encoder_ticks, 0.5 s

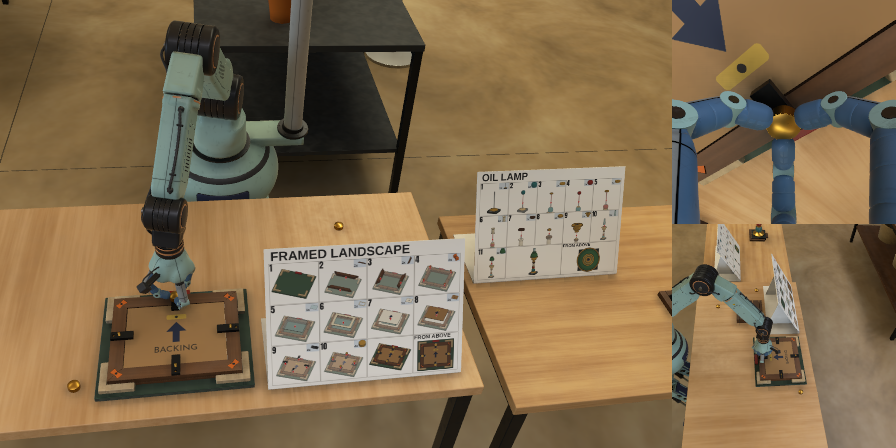R joints 14 30 99 3 43 142, 481 -124 44, 0 0 -100, -92 -38 0, 19, tips 0 -18 131, 15 9 132, -16 8 132. Torso joints 266. Base. Camera 1537 -32 1221, -72 18 -67, 17 98 8
2207,2388,3174,2081,2538,3658,19,0,-18,131,15,9,132,-16,8,132,266,0,0,2048

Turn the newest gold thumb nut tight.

2207,2388,3174,2082,2537,3705,27,0,-22,131,19,11,132,-19,10,132,266,0,0,2048
